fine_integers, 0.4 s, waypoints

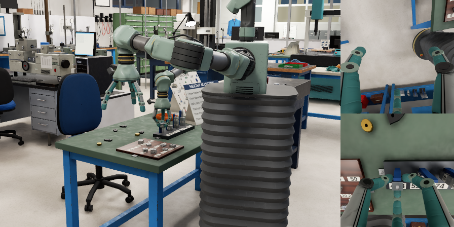R 470 -291 59, 0 1 -100, -77 -64 -1, 25, tips 0 -19 147, 17 10 147, -19 11 147. L 424 419 304, 0 0 -100, 0 -100 0, 142, tips 0 82 147, 71 -41 147, -71 -41 147. Base. Camera -39 1744 582, 22 -95 -22, -97 -22 1
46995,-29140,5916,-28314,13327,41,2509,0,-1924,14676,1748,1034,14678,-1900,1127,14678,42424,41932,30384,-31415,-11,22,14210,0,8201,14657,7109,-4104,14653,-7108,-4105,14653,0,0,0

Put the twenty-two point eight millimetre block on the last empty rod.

47021,-29116,2550,-28304,13328,13,1020,0,-1324,14476,1044,634,14376,-1201,624,14377,42412,41930,30390,-31421,-11,27,14210,0,8202,14656,7110,-4105,14652,-7109,-4106,14652,-17,-10,0
